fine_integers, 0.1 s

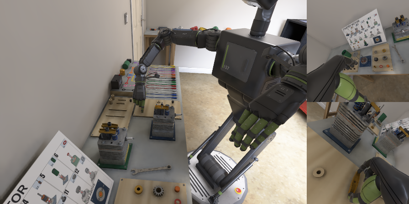R 455 -277 22, -1 0 -100, 43 90 0, 38, tips 15 11 124, 15 83 125, 6 43 65, -10 41 57, -22 41 52. L 405 343 339, 0 0 -100, -100 0 0, 96, tips 15 12 123, 21 -106 124, 4 -106 125, -13 -107 122, -28 -104 102. Base. Camera 780 530 652, -36 -74 -56, -90 43 2
45526,-27749,2192,-6867,-30606,49,3764,1517,1072,12416,1484,8326,12521,645,4347,6510,-976,4073,5733,-2155,4089,5228,40511,34330,33916,22199,-22187,-12,9600,1500,1200,12308,2112,-10566,12423,398,-10620,12530,-1256,-10690,12154,-2816,-10436,10222,0,0,0

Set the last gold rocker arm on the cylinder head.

45615,-27747,2889,-6880,-30604,56,2273,1504,2085,12403,1564,7257,12449,645,4447,6310,-982,4102,5666,-2123,4115,5208,40481,34341,33929,22196,-22181,-2,9600,1500,1196,12309,2112,-10565,12424,398,-10618,12530,-1256,-10691,12154,-2816,-10435,10223,-4,0,1
